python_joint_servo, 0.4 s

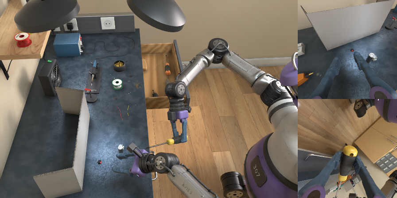R joints 105 55 -106 104 133 -58 4, 466 -155 146, -6 67 -74, -51 62 59, 31. L joints 102 15 -101 73 59 -40 -112, 722 -7 218, 78 -37 -51, -31 -93 20, 36. Torso joints 25. Camera 648 553 1127, -5 -70 -72, -100 7 0
right.servo_j([1.840, 0.954, -1.853, 1.823, 2.316, -1.014, 0.075])
right.gripper.move(0.031)
left.servo_j([1.780, 0.261, -1.767, 1.278, 1.029, -0.691, -1.959])
left.gripper.move(0.036)
torso.move(0.025)

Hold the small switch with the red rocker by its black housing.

right.servo_j([1.840, 1.000, -1.883, 1.934, 2.319, -0.859, 0.210])
right.gripper.move(0.010)
left.servo_j([1.747, 0.177, -1.811, 1.089, 1.112, -0.516, -2.285])
torso.move(0.024)
